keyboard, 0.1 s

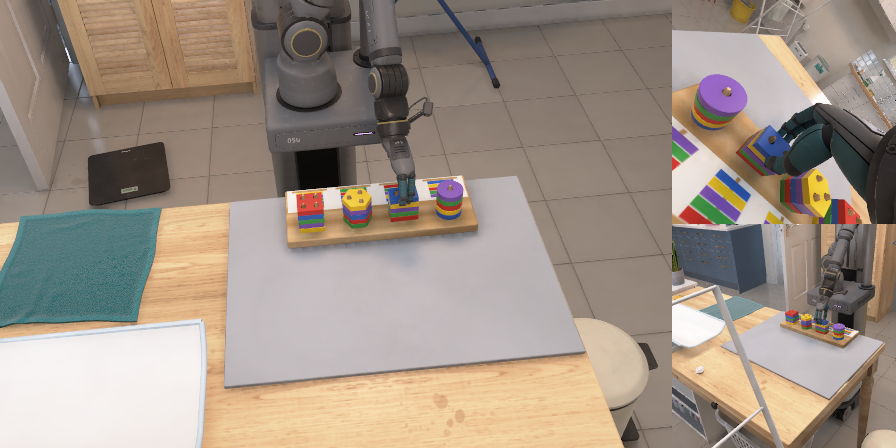R 84 969 1054, -1 100 0, 13 0 -99, 29, tips 12 17 104, 17 59 105, 4 59 105. Base. Camera 1813, -4 70 71, 100 5 0

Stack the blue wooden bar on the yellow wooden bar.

> x15 thumb 0 -6 2 index 0 4 1 middle 0 2 1
